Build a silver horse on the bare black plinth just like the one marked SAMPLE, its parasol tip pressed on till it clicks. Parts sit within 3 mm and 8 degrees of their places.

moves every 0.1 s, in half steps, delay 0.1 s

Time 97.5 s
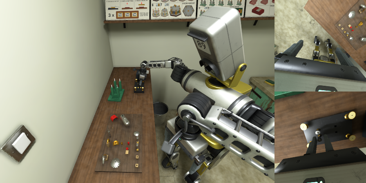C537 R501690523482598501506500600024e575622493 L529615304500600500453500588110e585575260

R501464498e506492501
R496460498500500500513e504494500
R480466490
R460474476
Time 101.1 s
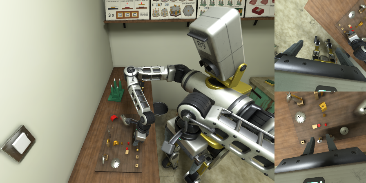C537 R489681357466594502505500600037e485602420 L529615304500600500453500588110e585575260

R512504497
hold
hold
R500508500499500502497
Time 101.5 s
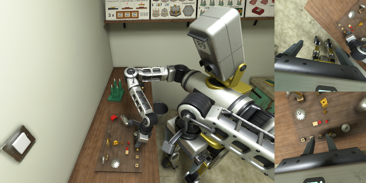C537 R491682356466594502505500600037e485603417 L529615304500600500453500588110e585575260

R501518498
R501526498
R498528499
R500524500500498500500
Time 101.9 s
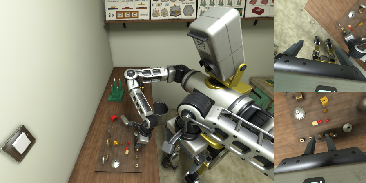C537 R492686355466594501505500600034e486605416 L529615304500600500453500588110e585575260

R500516500
R500508500
hold
hold
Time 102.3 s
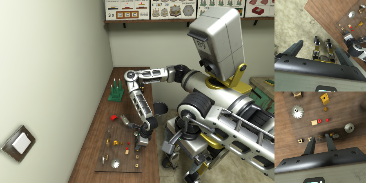C537 R491689355466594501504500600034e486607416 L529615304500600500453500588110e585575260

R500500500500500500494
hold
R500500500500500500494
hold
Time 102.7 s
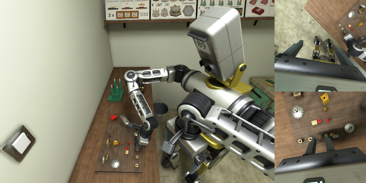C537 R491689355466594501504500600022e486607416 L529615304500600500453500588110e585575260

R500500500500500500494
hold
R500500500500500500494
hold
R500500500500500500494
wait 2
R498488499
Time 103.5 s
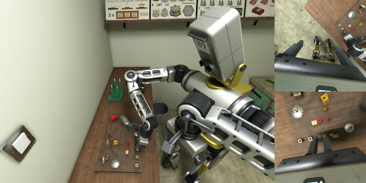C537 R492689355466594501504500600019e486607416 L529615304500600500453500588110e585575260

R498478499
R500470500500502500500e498476504
R497466501
R480468513
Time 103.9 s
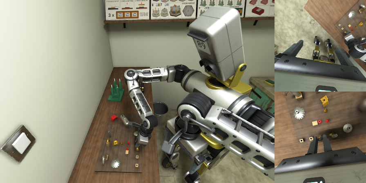C537 R491685355466594501504500600019e486605416 L529615304500600500453500588110e585575260

R462474528
R453474555
R456476581
R466478597e517482606
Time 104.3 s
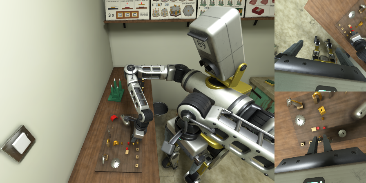C537 R484679362466594501505500600019e486600426 L529615303500600500453500588110e585575260

R474482603e527482613
R478484603e538494614
R482488605e548502611
R487490605e560508610
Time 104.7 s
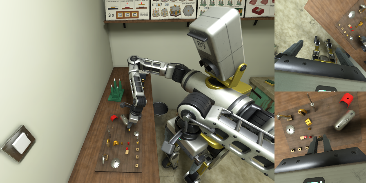C537 R478674385466594501504501600019e492597451 L529615304500600500453500588110e585575260

R488490606e573514609
R490492607
R492492607500502500500
R494494608
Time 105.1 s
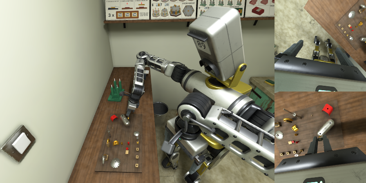C537 R476672408466594501504500600019e508601476 L529615304500600500453500588110e585575260

R495494606
R496496607
R496496607e608538539
R498496608e604536529
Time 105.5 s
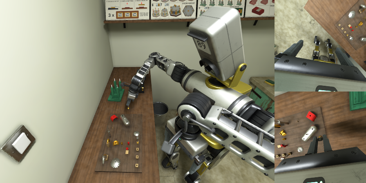C537 R475671432466594501505501600019e533609491 L529615304500600500453500588110e585575260

R501498607e592530516
R503500608e582520509
R503498608e572514504
R505500607e561514499
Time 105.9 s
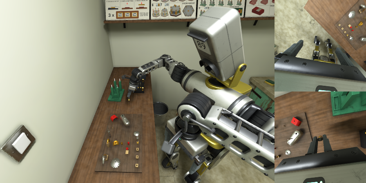C537 R475670456466594501505501600019e554616495 L529615304500600500453500588110e585575260

R505502607e550508498
R505502607502502501500e541504498
R510504607e533506496
R510504607e526502497
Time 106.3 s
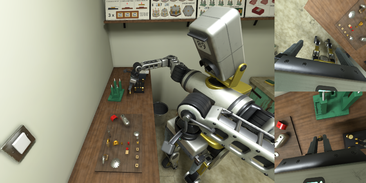C537 R477671480466594502506500600019e566618495 L529615304500600500453500588110e585575260

R512506606e517502497
R515508605e510504498
R517510606e505504498
R521512606e498506499
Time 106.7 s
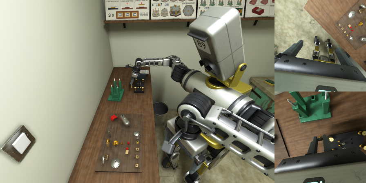C537 R480672504466594501506501600019e570619494 L529615304500600500453500588110e585575260

R525514604e494508499
R531520600
R536524591
R540530573
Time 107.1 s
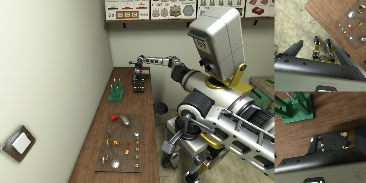C537 R486675527466594501506501600019e569620494 L529615304500600500453500588110e585575260

R542530552
R535524528
R524518510e513512495
Re509510495
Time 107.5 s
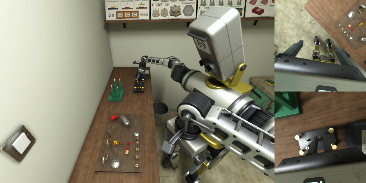C537 R494681539466594502506500600019e570622494 L529615304500600500453500588110e585575260

R502502501
R500500500
hold
R500502500
